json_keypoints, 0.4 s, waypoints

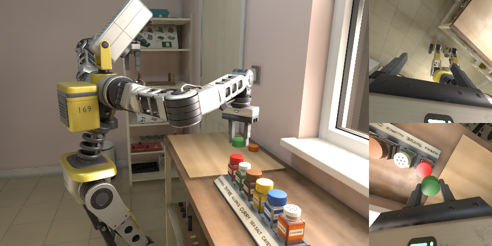R 329 -451 154, 0 0 -100, -25 97 0, 42. L 280 259 360, 0 0 -100, 0 -100 0, 110. Base. Camera -340 -1083 452, 56 79 -25, 82 -58 0
{"right": {"points": [328.8, -451.2, 273.7, 336.8, -481.3, 153.7, 321.0, -420.8, 153.8]}, "left": {"points": [280.0, 259.5, 480.0, 280.2, 194.4, 360.1, 280.1, 324.4, 359.9]}, "base": [0.0, 0.0, 0.000]}

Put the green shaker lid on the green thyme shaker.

{"right": {"points": [292.0, -508.1, 280.3, 305.4, -530.9, 160.3, 278.0, -486.2, 160.2]}, "left": {"points": [280.1, 259.5, 480.0, 280.2, 194.4, 360.0, 280.1, 324.4, 359.9]}}
